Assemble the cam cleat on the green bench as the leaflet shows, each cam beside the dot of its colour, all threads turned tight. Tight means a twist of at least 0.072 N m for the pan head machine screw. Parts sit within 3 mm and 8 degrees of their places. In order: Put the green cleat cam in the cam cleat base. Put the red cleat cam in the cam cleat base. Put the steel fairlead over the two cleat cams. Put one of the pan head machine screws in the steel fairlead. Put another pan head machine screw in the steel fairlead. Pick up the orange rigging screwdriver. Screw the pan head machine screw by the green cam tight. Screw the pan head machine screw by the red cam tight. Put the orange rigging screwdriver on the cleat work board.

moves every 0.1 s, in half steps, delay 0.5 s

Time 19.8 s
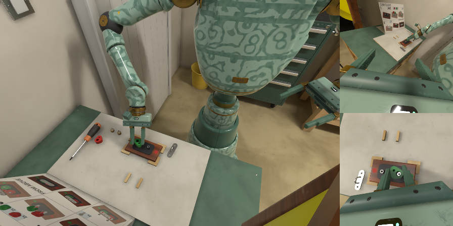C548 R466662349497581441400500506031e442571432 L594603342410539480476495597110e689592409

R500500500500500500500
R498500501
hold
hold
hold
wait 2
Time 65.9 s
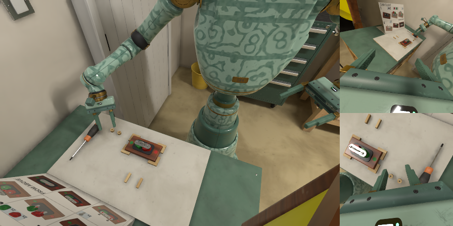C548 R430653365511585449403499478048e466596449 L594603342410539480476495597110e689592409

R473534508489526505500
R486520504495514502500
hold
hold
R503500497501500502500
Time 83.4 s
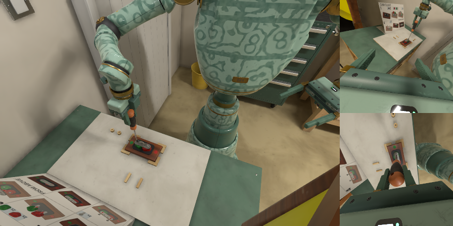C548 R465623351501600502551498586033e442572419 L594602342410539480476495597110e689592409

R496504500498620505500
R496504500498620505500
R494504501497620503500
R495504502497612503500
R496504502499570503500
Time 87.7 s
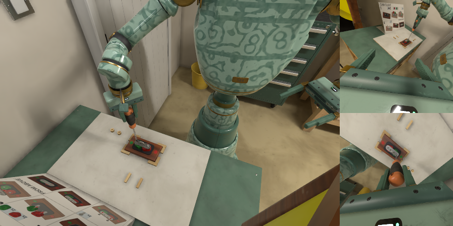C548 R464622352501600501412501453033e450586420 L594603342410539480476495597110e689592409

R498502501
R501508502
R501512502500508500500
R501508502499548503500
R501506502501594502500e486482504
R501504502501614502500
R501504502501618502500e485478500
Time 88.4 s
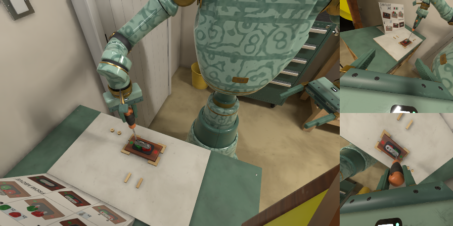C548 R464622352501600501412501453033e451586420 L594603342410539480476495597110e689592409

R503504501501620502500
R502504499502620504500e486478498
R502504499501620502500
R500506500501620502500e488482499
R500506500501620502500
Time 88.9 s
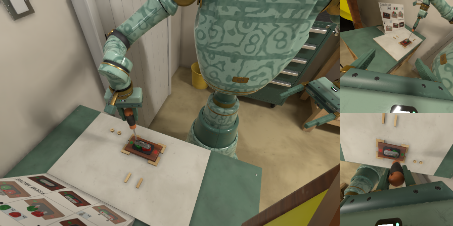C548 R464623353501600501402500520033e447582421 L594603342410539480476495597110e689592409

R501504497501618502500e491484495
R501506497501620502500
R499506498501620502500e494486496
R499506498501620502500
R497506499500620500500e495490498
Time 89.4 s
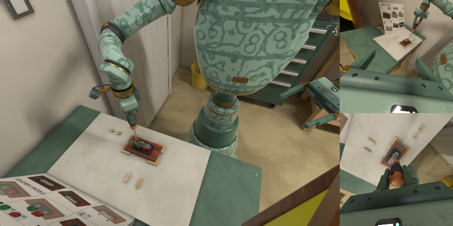C548 R465623352500600501465500594033e444577421 L594603342410539480476495597110e689592409

R497506499498620501500
R497506499499620503500
R497506499501620502500e497490497
R497506499499620503500
R498506501499618503500
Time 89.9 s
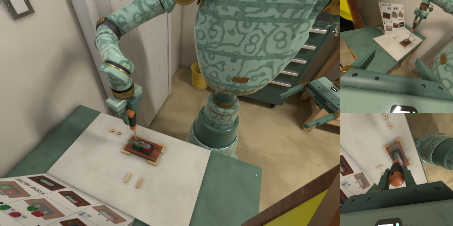C548 R465623352500600501569499573033e442572419 L595603342410539480476495597110e689592409

R496506502498620501500e496490502
R496506502498620501500
R498506501499612503500
R498506501499570503500
R498506501498526501500
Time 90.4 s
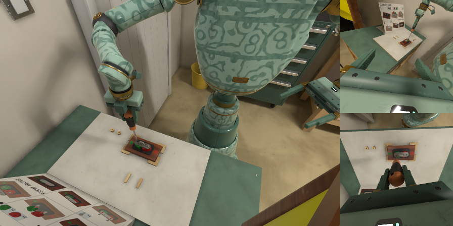C548 R464623351500600502595500470033e440568419 L595603342410539480476495597110e689592409

hold
hold
R499496498500494500500
R499490498500482500500
R502490499500444500500e502506499
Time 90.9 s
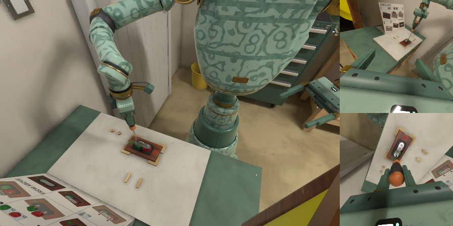C548 R464623352501600501529501404033e439564419 L595603342410539480476495597110e689592409

R504494500500404500500e504514500
R504498500500386500500
R502500499499384498500
R500500500501384497500e507516501
R503498501502384499500
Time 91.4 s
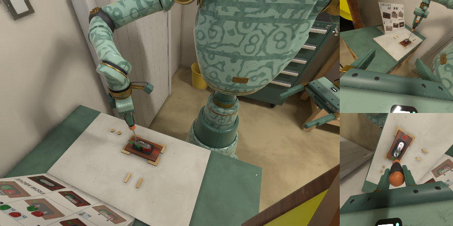C548 R464623351501600501534501406033e439564419 L594603342410539480476495597110e689592409

R503500501500384500500
R503500501499382498500e508518503
R502498504501382497500
R502498504502384499500e508520503
R501500502500384500500
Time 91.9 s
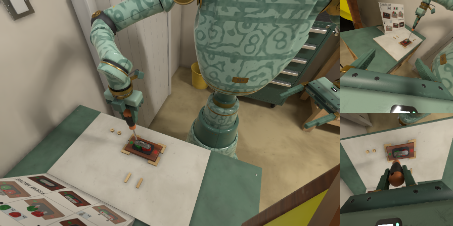C548 R464622351501600501599499490033e440569419 L594602342410539480476495597110e689592409

R501500502499382498500e511520504
R499498503499382498500
R500500504499384498500e512522503
R499500503500384500500
R499500503500382500500e515526500
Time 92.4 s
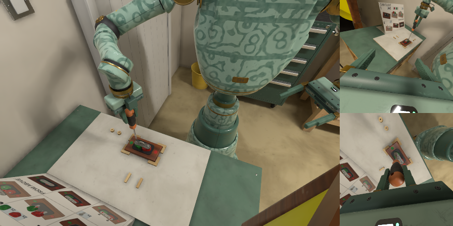C548 R465622352500600501563499578033e442572420 L594603342410539480476495597110e689592409

R498498501499384498500
R498500501501384497500e518528501
R498500501502382499500
R498500501500384500500
R497498499499384498500
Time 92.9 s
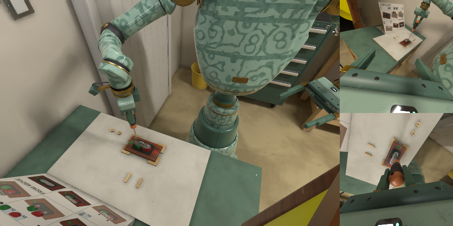C548 R465622352500600501459499591033e445578421 L594603342410539480476495597110e689592409

R500500500501390497500
R500506500499432498500
R500514500500486500500
R501510502501546502500
R501506502501594502500e486482504
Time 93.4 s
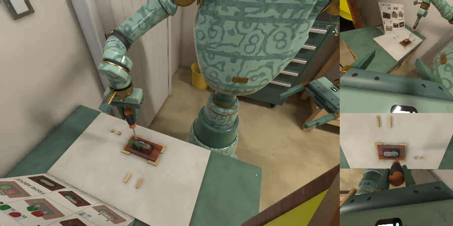C548 R464622352500600501400500504033e449584421 L594603342410539480476495597110e689592409

R501506502501616502500
R501504502501618502500e481476502
R503504501501620502500
R503506501501620502500e487478499
R502506499501620502500
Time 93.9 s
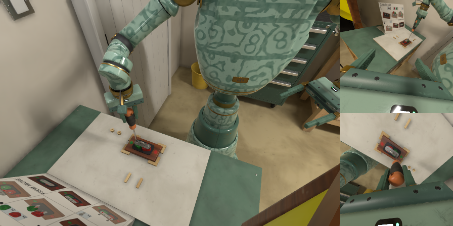C548 R464623352500600501405500467033e451587421 L595603342410539480476495597110e689592409

R502506499501620502500e489482496
R502506499500620500500
R501506497500620500500e490484498
R501506497500622500500
R501506497501620502500e494488496
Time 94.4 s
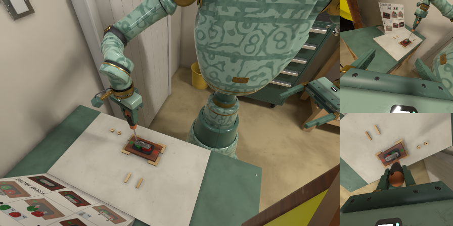C548 R465623352500600500436500576033e445578421 L595602342410539480476495597110e689591409

R499506498500620500500
R499506498498620501500e494488501
R499506498498622501500
R499506498498620501500
R497506499498620501500e497492499
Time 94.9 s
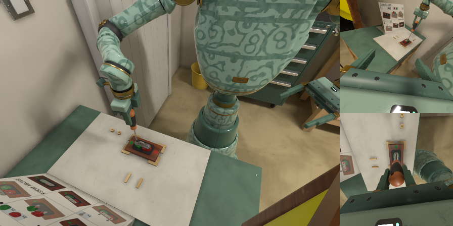C548 R465623352500600501531499595033e443574420 L594603342410539480476495597110e689592409

R497506499498620501500
R497506499499620503500
R497506499499622503500
R496506500498620501500e497492503
R496506502498612501500
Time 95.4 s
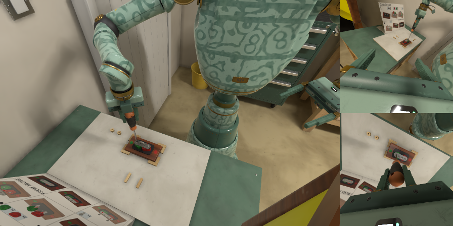C548 R465623352500600501599500514033e441570419 L595603342410539480476495597110e689592409

R498506501499572503500
hold
hold
R498506501498502501500
hold
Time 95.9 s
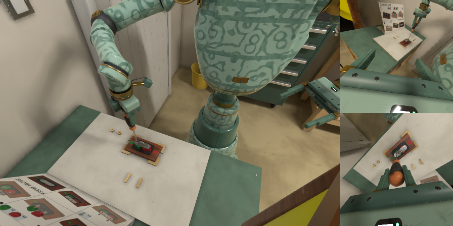C548 R464623351501600502556501417033e440567419 L595603342410539480476495597110e689592409

hold
R499498498498494501500
R499490498498482501500
R499488498500444500500
R502494499500404500500e504512500
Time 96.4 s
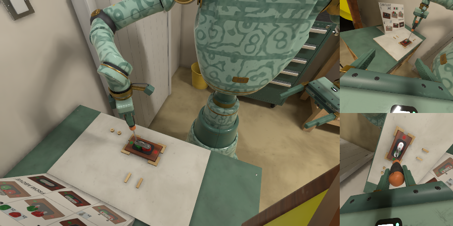C548 R464623352501600502528501404033e439566419 L595603342410539480476495597110e689592409

R504498500499386498500
R503500501501384497500
R502500499502384499500e506516499
R503500501500384500500
R503500503499384498500e508518503
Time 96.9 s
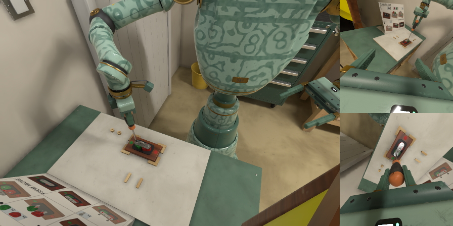C548 R464622351500600501547501412033e439565419 L594603342410539480476495597110e689592409

R503498501501384497500
R501500502502384499500e507518501
R501498502500382500500
R502500504499382498500e511520504
R502500504499384498500
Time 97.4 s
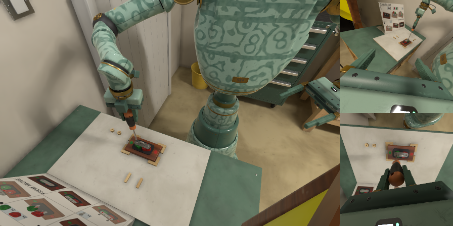C548 R464622351500600501600500501033e441569419 L594603342410539480476495597110e689592409

R500500504500384500500e512522503
R499498503500382500500
R499498503501382497500e514524502
R499500503501384497500
R498500501499384498500e518528501
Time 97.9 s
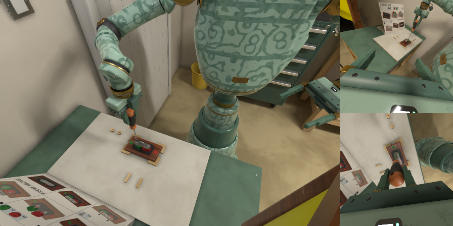C548 R465622352500600501544499590033e443574420 L594602342410539480476495597110e689592409

R498500501499382498500
R498500501500382500500e519528498
R497498499500384500500e510514498
R497498499501384497500
R497500499501390497500e500500500
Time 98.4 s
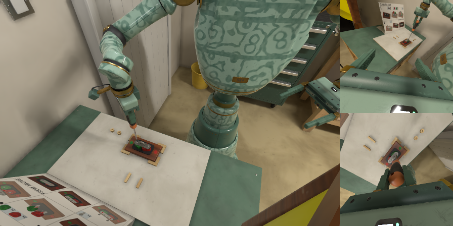C548 R464622352500600501432499573033e447582421 L594603342410539480476495597110e689592409

R500508500499432498500
R500512500500484500500
R501510502500546500500
R501508502499594503500
R501506502501616502500e484478503
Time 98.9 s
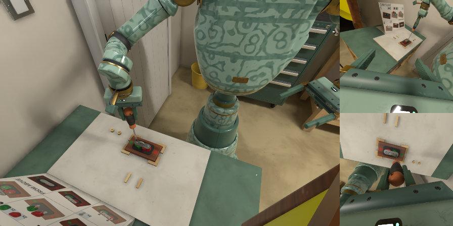C548 R464622352500600501402500482033e450585420 L594602342410539480476495597110e689592409

R501506502501620502500
R503506501501620502500e487480499
R503506501501620502500
R502506499501620502500e489482496
R502506499501620502500
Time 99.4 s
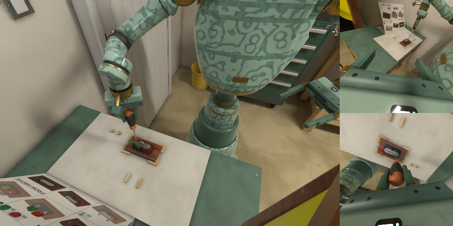C548 R464623352500600501401500487033e448583421 L595603342410539480476495597110e689592409

R502506499501620502500e492486497
R502506499500622500500
R501506497500620500500
R501506497500620500500e496490495
R501506497500620500500
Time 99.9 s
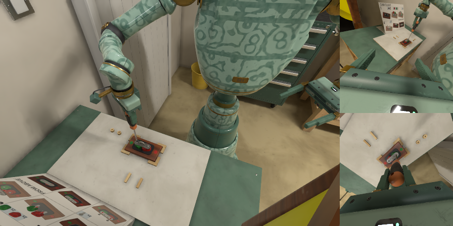C548 R465623352500600501454499589033e444576421 L594603342410539480476495597110e689592409

R499506498498620501500
R499506498498622501500e496490500
R498506496498622501500
R497506497498620501500
R497506499498620501500e496492502
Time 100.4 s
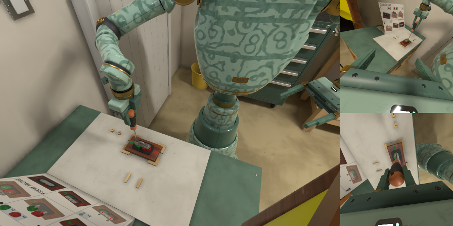C548 R465623352500600501560499580033e442572419 L594603342410539480476495597110e689592409

R497506499498620501500
R497506499499620503500
R498506501499622503500
R498506501497614503500e498494505
R498506501498572501500
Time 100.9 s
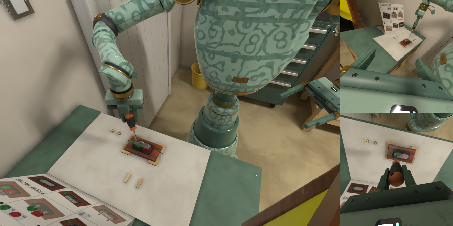C548 R464624351500600502600500492033e440568419 L595603342410539480476495597110e689592409

R497506499498526501500
hold
hold
R500496500498496501500
R499490498498482501500
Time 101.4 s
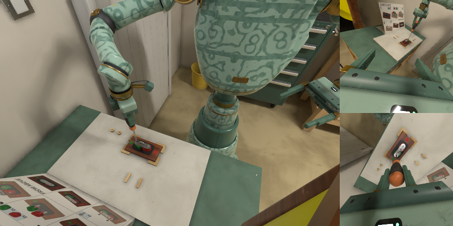C548 R464624352500600502532502405033e439565419 L595602342410539480476495597110e689591409

R499490498498444501500
R502494499499404498500
R504498500501386497500e504514500
R503498501502384499500
R503500501502384499500
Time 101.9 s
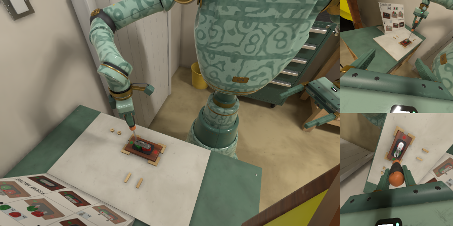C548 R464623352500600502529501404033e439565419 L594603342410539480476495597110e689592409

R502498499499384498500e507518501
R503500501499382498500
R502500504500384500500
R501500502502384499500e509518500
R502500504502382499500
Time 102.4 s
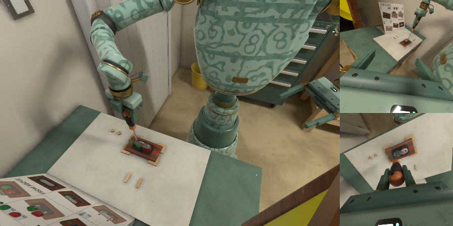C548 R464622351500600501591500458033e440567419 L594603342410539480476495597110e689592409

R502498504499382498500e509518505
R502498504499384498500
R499500503500384500500e510520502
R499500503500384500500
R499500503501382497500e514524502
